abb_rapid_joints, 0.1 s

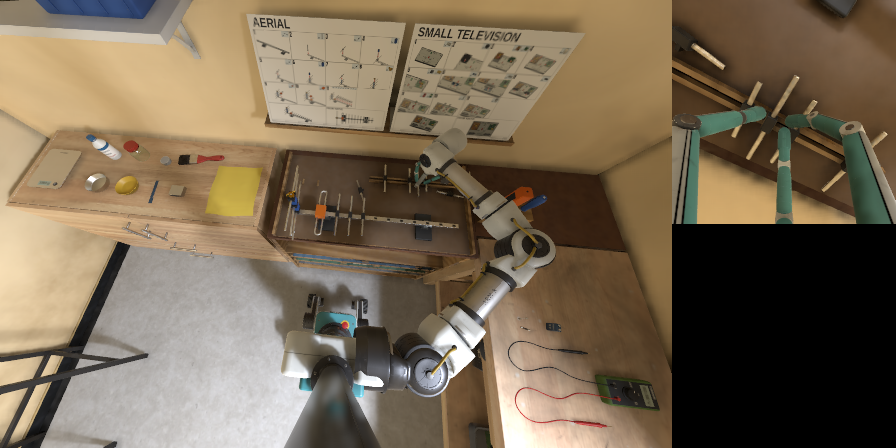R joints 110 46 -102 88 92 -80 -48, 728 -308 71, 14 0 -99, 1 100 0, 20, tips 0 -31 199, 8 4 200, -7 5 200. Torso joints 237. Base. Camera 163 -2 933, 36 4 -93, 10 -99 -1
MoveAbsJ [109.6,46.3,-101.9,87.5,92.2,-80.5,-48.5], vmax, fine, tool0;
g_MoveTo 19.6;
Set_thumb [0.0,-31.2,199.4];
Set_index [7.7,3.9,199.6];
Set_middle [-7.5,4.7,199.5];
Set_torso [236.8];
Set_base [0.0,0.0,0.0];

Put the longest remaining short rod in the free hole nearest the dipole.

MoveAbsJ [108.7,45.1,-102.0,85.5,91.9,-79.7,-49.2], vmax, fine, tool0;
g_MoveTo 19.2;
Set_thumb [0.0,-31.2,199.3];
Set_index [7.9,3.7,199.6];
Set_middle [-7.6,4.6,198.9];
